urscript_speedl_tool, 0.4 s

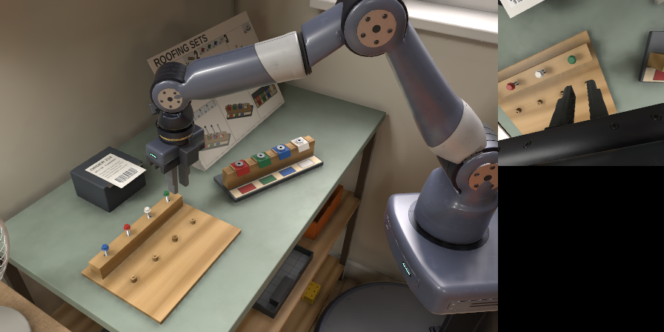R -138 564 670, -5 100 4, 62 0 79, 20. Base. Camera 672, 1 61 79, 100 -1 0

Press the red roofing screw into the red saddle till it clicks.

speedl(in_tool([0.054, -0.228, 0.014, 0.02, 0.06, -0.21]), a=5)
rq_move(209)
set_base([0.000, 0.000, 0.000])
